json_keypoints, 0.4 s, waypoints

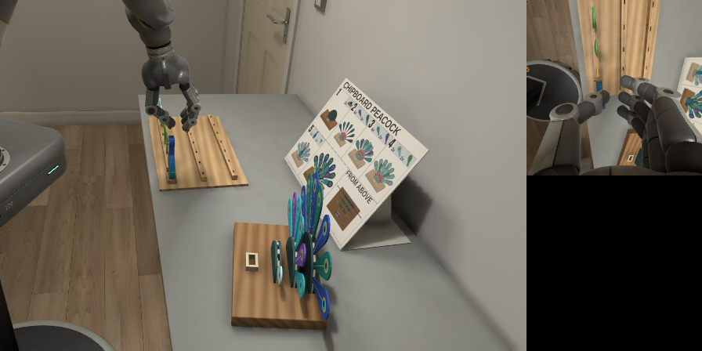R 284 439 175, 16 19 -97, 89 40 23, 14, tips 0 -20 176, 30 18 178, 0 17 179, -30 17 178. Base. Camera 672 -567 694, -12 84 -53, 97 21 11
{"arm": {"points": [264.8, 417.2, 290.8, 269.5, 432.7, 170.7, 299.4, 446.2, 178.3], "thumb": [0.0, -19.7, 175.6], "index": [30.3, 17.6, 177.8], "middle": [0.0, 17.3, 178.5], "ring": [-30.3, 17.1, 178.1]}, "base": [0.0, 0.0, 0.000]}

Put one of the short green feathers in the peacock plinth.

{"arm": {"points": [207.8, 498.4, 241.4, 212.5, 501.0, 120.3, 241.8, 516.4, 126.5], "thumb": [0.0, -19.8, 175.6], "index": [30.3, 17.1, 177.7], "middle": [0.0, 17.2, 178.6], "ring": [-30.3, 17.2, 178.0]}}
